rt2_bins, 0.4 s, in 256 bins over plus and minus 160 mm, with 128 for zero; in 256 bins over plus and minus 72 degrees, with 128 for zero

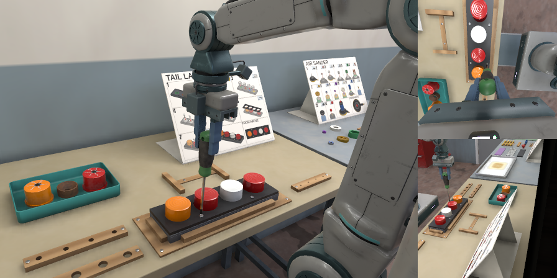R 370 32 1077, 0 -1 -100, -99 -14 0, 31. Base. Camera -117 388 1351, 74 -55 -40, -57 -82 6

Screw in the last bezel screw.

0 130 128 128 128 129 218 205 128 128 128
